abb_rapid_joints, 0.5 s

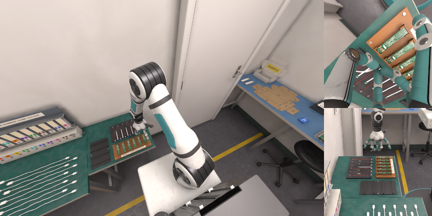R joints -17 41 117 0 22 -69, 490 130 885, 0 0 -100, 8 100 0, 9, tips 0 -12 133, 93 -30 143, 8 11 134, -8 10 134, -94 -30 143. Torso joints 790. Base. Camera 12 157 1731, 58 -25 -77, -40 -92 0
MoveAbsJ [-16.7,41.0,117.0,0.0,22.0,-68.9], vmax, fine, tool0;
g_MoveTo 9.3;
Set_thumb [0.0,-12.1,133.4];
Set_index [93.4,-30.4,142.7];
Set_middle [7.7,10.5,133.7];
Set_ring [-7.6,10.3,133.8];
Set_little [-93.9,-30.1,142.7];
Set_torso [790.0];
Set_base [0.0,0.0,0.0];

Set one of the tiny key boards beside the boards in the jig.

MoveAbsJ [-17.1,42.5,117.7,-0.2,19.9,-72.9], vmax, fine, tool0;
g_MoveTo 0.0;
Set_thumb [0.0,-7.1,130.6];
Set_index [93.1,-30.3,142.9];
Set_middle [4.7,6.6,130.7];
Set_ring [-4.6,6.3,130.7];
Set_little [-93.6,-29.9,142.9];
Set_base [0.0,-0.1,0.0];
